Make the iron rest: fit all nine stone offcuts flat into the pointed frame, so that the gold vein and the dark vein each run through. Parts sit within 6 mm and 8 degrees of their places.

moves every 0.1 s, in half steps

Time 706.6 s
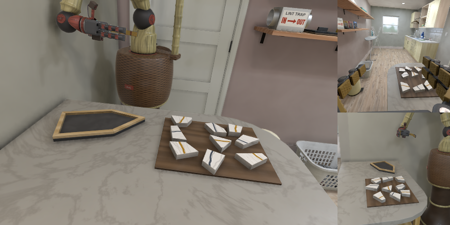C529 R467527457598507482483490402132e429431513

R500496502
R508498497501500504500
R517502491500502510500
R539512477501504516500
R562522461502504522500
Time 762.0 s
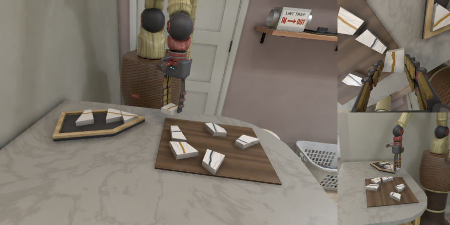C529 R509582419502600500424501565054e496428478

R394498508499520504500
R394498508501520504500
R392498508500520502500
R392500508500522502500
R392502510500522502500
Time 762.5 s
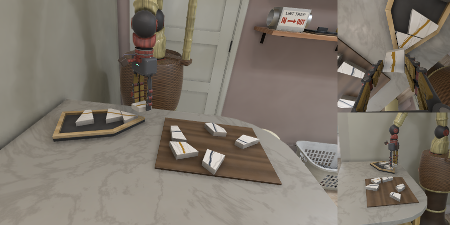C529 R481583421501600500438501578054e482427479

R394504508500520502500
R394506508500520502500
R396506508500522502500
R402508509498522502500
R414510507499520504500
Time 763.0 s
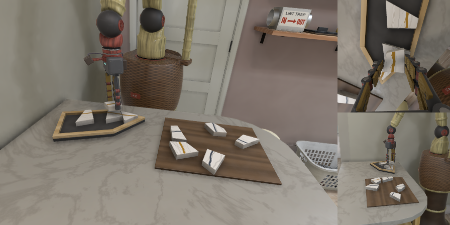C529 R456585422501600499453501588054e468428479

R430510506501520504500
R446510505500520502500
R462508502500520502500
R474506502500520502500
R484502503500514500500
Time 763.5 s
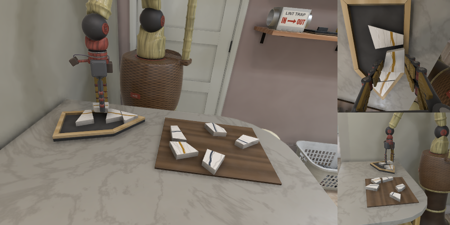C529 R442589423500600500471500596054e461431477

R492498503500508500500
R496496503
hold
hold
R498502500498500500500
R496508499
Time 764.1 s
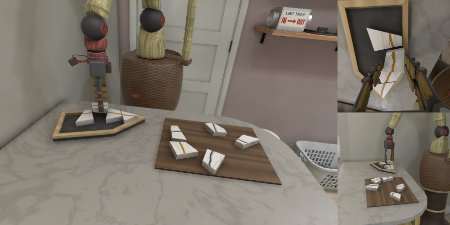C529 R441589423500600500473500596054e460431476

R496516499
R498518500
R500520502
R501516504
R499510504
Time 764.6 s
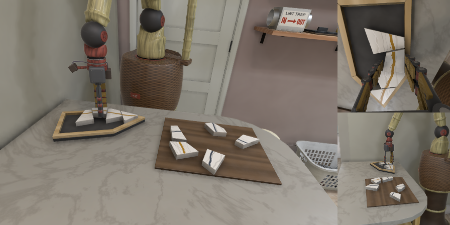C529 R441595423500600499474501596054e459435473

R499506504
R499502504
R499500504500498500510
R498498502500498500505
hold
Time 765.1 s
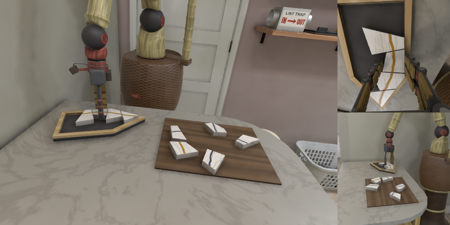C529 R441596423500600499473501596054e459436472

hold
hold
hold
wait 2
R498490502
R498482502
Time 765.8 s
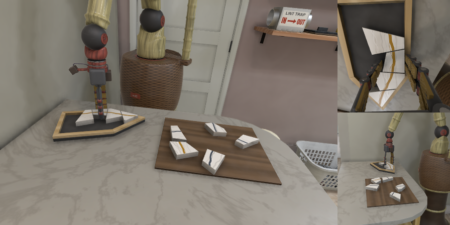C529 R441596423500600499473501596059e459436472

R500468502498502500500
R502462502500502500526
R511464496500508500500
R524472488500514500500
R550474471500522500500
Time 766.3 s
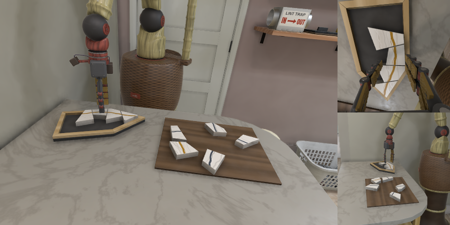C529 R443589422499600499477501597059e462431476

R571472455500526500500
R583476451500528500500
R585480451500528500500
R585486451500528498500
R585490449500528498500
